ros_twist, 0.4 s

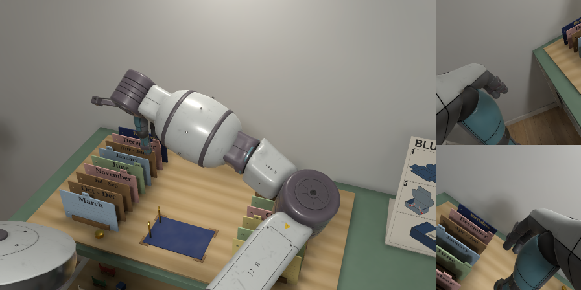R 774 -27 227, 3 0 -100, 100 -5 3, 59, tips 22 17 153, 33 94 155, 9 98 155. L 632 493 242, 0 0 -100, -100 0 0, 119, tips 21 13 152, 30 -130 154, 6 -130 154. Base. Camera -190 -407 985, 78 16 -61, 21 -98 1

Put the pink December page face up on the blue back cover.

right_twist: {linear: {x: 0.077, y: 0.033, z: -0.006}, angular: {x: -0.01, y: -0.03, z: -0.07}}
right_gripper: {position: 0.029}
right_thumb: {thumb_x: 0.000, thumb_y: 0.030, thumb_z: 0.000}
right_index: {index_x: 0.000, index_y: -0.033, index_z: 0.000}
right_middle: {middle_x: 0.000, middle_y: -0.036, middle_z: 0.000}
left_twist: {linear: {x: 0.000, y: 0.000, z: 0.000}, angular: {x: 0.00, y: 0.00, z: 0.00}}
left_gripper: {position: 0.119}
left_thumb: {thumb_x: 0.000, thumb_y: 0.000, thumb_z: 0.000}
left_index: {index_x: 0.000, index_y: 0.000, index_z: 0.000}
left_middle: {middle_x: 0.000, middle_y: 0.000, middle_z: 0.000}
cmd_vel: {linear: {x: 0.000, y: 0.000}, angular: {z: 0.000}}
